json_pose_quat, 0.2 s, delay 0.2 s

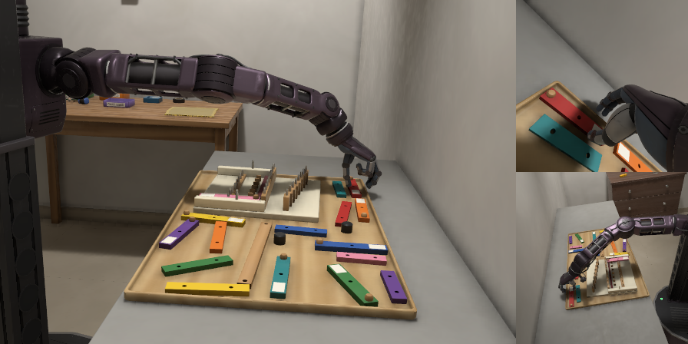R 302 -756 35, 0 -2 -100, 29 -96 2, 34, tips 12 16 105, 20 62 105, 5 62 105, -9 34 55, -18 33 50. Base. Camera -951 -922 401, 91 31 -27, 33 -94 4
{"arm": {"position": [0.302, -0.756, 0.035], "rotation": [0.011, 0.989, 0.147, 0.000], "gripper": 0.034, "thumb": [0.012, 0.016, 0.105], "index": [0.020, 0.062, 0.105], "middle": [0.005, 0.062, 0.105], "ring": [-0.009, 0.034, 0.055], "little": [-0.018, 0.033, 0.050]}, "base": [0.000, 0.000, 0.000]}

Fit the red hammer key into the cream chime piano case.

{"arm": {"position": [0.300, -0.752, 0.026], "rotation": [0.066, 0.987, 0.145, 0.010], "gripper": 0.033, "index": [0.020, 0.063, 0.106], "middle": [0.005, 0.063, 0.105], "ring": [-0.009, 0.033, 0.055], "little": [-0.018, 0.033, 0.049]}}
